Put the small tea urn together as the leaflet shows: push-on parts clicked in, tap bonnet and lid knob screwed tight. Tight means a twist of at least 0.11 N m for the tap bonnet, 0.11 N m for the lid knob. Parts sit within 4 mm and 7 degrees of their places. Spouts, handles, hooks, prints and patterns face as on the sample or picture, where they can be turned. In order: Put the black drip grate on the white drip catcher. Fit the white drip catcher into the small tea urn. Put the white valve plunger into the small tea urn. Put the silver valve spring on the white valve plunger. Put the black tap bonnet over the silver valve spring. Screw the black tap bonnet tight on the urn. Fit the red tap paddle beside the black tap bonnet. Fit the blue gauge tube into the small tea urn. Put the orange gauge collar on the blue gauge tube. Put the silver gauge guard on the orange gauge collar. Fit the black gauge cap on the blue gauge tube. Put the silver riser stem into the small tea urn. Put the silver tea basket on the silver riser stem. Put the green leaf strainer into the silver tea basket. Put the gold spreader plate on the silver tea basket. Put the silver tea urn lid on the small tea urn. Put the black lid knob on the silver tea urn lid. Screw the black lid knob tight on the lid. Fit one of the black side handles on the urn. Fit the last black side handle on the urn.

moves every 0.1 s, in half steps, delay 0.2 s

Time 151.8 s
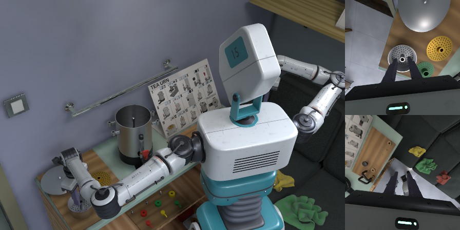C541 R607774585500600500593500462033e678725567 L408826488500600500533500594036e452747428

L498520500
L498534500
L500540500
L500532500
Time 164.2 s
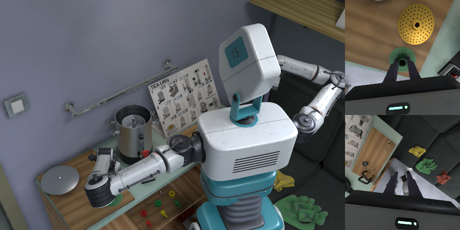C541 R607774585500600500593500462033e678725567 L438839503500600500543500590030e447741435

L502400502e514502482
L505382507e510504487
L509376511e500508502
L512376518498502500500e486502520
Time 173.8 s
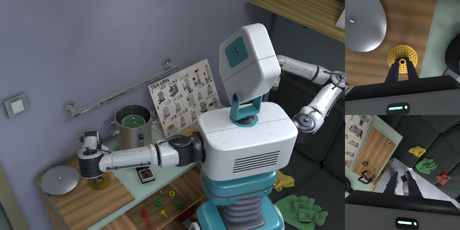C541 R607774585500600500593500462033e678725567 L420839527500600500561500579023e436738462

L500460500
L502426502
L504396504
L505380507
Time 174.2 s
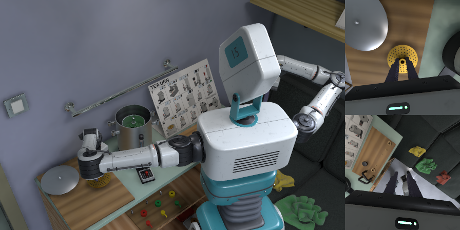C541 R607774585500600500593500462033e678725567 L420833527500600500561500579023e436738460

L509376511
L516376518498500500500
L521378525
L530384536
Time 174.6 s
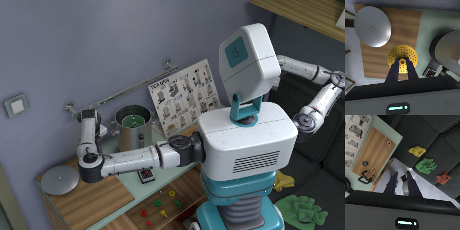C541 R607774585500600500593500462033e678725567 L422807529500600500561500579023e437736455

L537390547
L549404560
L562422574e494480586
L571448585e499474597
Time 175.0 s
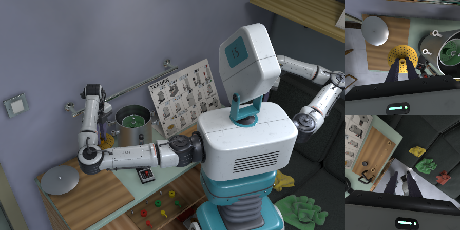C541 R607774585500600500593500462033e678725567 L429782538500600500561500579023e436735464

L578470594
L579486598
L579496596502502498500
L573514585
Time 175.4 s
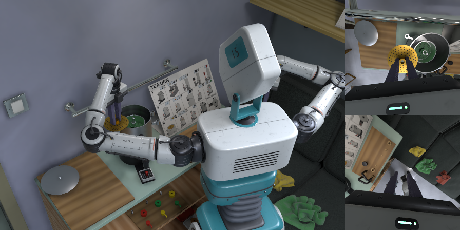C541 R607774585500600500593500462033e678725567 L445772557500600499561501579023e435730485

L560530570
L533538542
L511538513
L500522500
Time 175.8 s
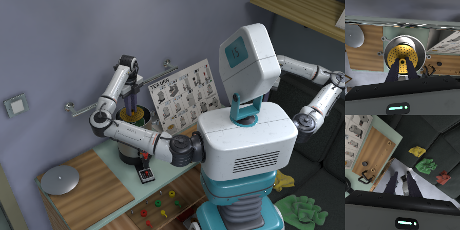C541 R607774585500600500593500462033e678725567 L460776574500600499562500579023e440729504

hold
hold
hold
hold
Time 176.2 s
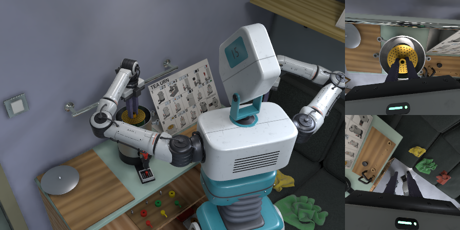C541 R607774585500600500593500462033e678725567 L460780575500600500562500579023e440731504

hold
hold
L498506500
L498512500
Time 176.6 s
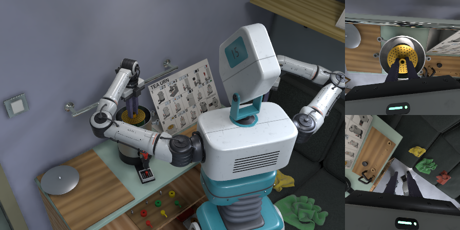C541 R607774585500600500593500462033e678725567 L460780575500600500562500579023e440731504

L498512498
L498508500
L500510500
L500510500
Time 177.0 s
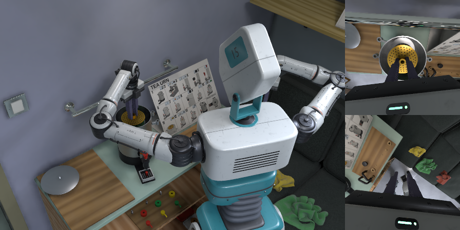C541 R607774585500600500593500462033e678725567 L459782574500600500562500579023e440732504

L500506500
hold
hold
L500512500
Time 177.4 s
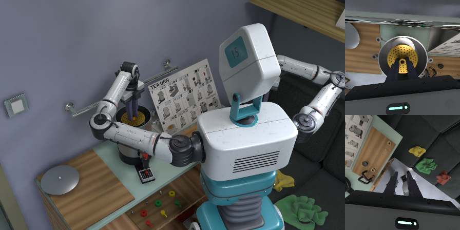C541 R607774585500600500593500462033e678725567 L459783574500600500562500579023e439732504

L500524500
L500526500
L500522498500500500510
L500512498
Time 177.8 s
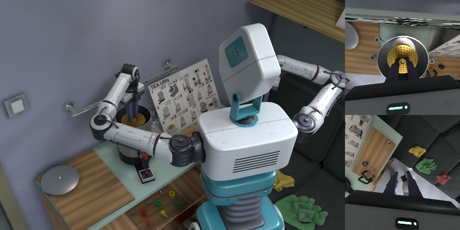C541 R607774585500600500593500462033e678725567 L459787575500600500562500579023e439733503

hold
hold
hold
hold
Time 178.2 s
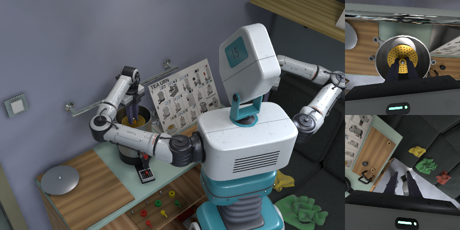C541 R607774585500600500593500462033e678725567 L459789574500600500562500579033e439734503

hold
hold
L500484502
L500462500e502480502
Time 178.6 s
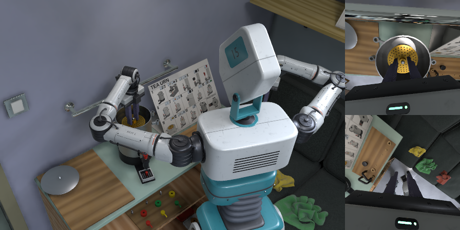C541 R607774585500600500593500462033e678725567 L459789574500600500562500579033e439734503

L500434500500498502500
L495416493500494502500
L475418475504488504500
L451438452503484506500
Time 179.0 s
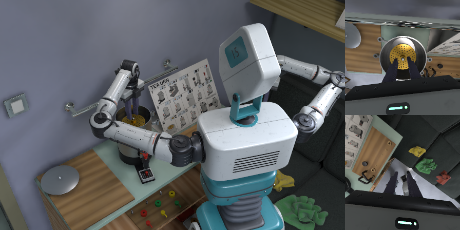C541 R607774585500600500593500462033e678725567 L459778574499600500561500580033e440731504

L432482432504484504500
L423526420504486504490
L421554420502486504500
L422564424502488504500
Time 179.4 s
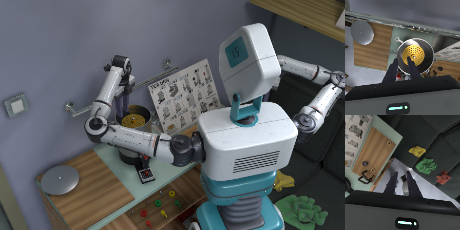C541 R607774585500600500593500462033e678725567 L447770563496600503551500586033e437728494

L420568430502490504500
L415568434502488504500
L412570439502488504500
L410570443501488506500
